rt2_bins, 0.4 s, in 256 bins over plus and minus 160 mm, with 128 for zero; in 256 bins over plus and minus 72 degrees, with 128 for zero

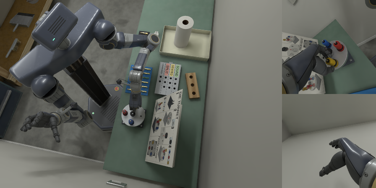R 350 -303 617, 82 -26 50, -52 -1 85, 96, tips 15 -12 123, 21 106 124, 4 106 125, -13 107 122, -28 104 102. L 390 59 110, 0 0 -100, -56 83 1, 32, tips 15 -24 124, 24 -70 126, 6 -70 125, -9 -40 64, -21 -39 58. Base. Camera 700 -117 1271, -26 21 -94, 75 66 -6

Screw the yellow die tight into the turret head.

0 128 128 128 128 128 128 0 128 128 128 128 128 128 128 128 128 128 128 128 128 128 128 129 127 128 127 127 205 190 128 124 128 128 133 128 128 132 128 128 128 129 128 128 128 128 128 128
